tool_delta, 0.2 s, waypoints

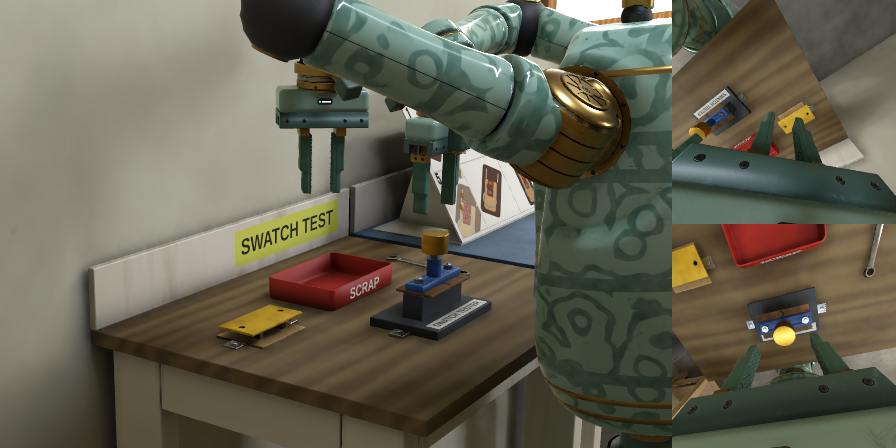R 146 352 1553, -1 100 0, 56 1 83, 70. L -15 293 1386, 0 100 0, -99 0 -16, 26. Base. Camera 1387, 0 24 97, 100 -1 0

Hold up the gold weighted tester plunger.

R497500502499499500500 L503504505500501555500
